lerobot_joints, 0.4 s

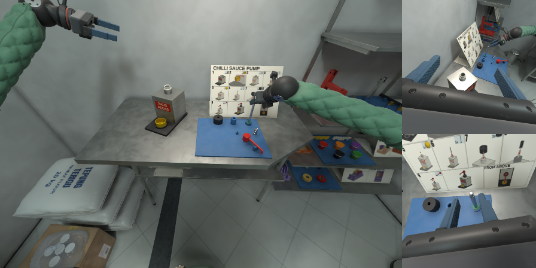R joints 72 59 -70 122 -133 69 55, 800 -251 168, 72 12 -68, 17 -99 0, 38. L joints 68 60 -36 96 124 -67 135, 811 361 454, 33 -89 -32, -94 -31 -13, 110. Torso joints 636. Base. Camera 145 4 541, 74 3 -67, 4 -100 0
{"right_j1.pos": 72.3, "right_j2.pos": 59.3, "right_j3.pos": -70.1, "right_j4.pos": 121.9, "right_j5.pos": -133.3, "right_j6.pos": 68.9, "right_j7.pos": 55.3, "right_grip.pos": 35, "left_j1.pos": 67.9, "left_j2.pos": 60.2, "left_j3.pos": -35.9, "left_j4.pos": 95.7, "left_j5.pos": 124.2, "left_j6.pos": -66.9, "left_j7.pos": 135.3, "left_grip.pos": 100, "t1.pos": 635.7, "forward.pos": 0.0, "left.pos": 0.0, "turn_left.pos": 0.0}

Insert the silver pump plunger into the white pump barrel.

{"right_j1.pos": 72.1, "right_j2.pos": 59.8, "right_j3.pos": -70.0, "right_j4.pos": 122.0, "right_j5.pos": -133.3, "right_j6.pos": 68.9, "right_j7.pos": 55.3, "right_grip.pos": 35, "left_j1.pos": 68.0, "left_j2.pos": 60.2, "left_j3.pos": -35.9, "left_j4.pos": 95.7, "left_j5.pos": 124.1, "left_j6.pos": -66.9, "left_j7.pos": 135.3, "left_grip.pos": 100, "t1.pos": 635.7, "forward.pos": 0.0, "left.pos": -0.1, "turn_left.pos": 0.0}
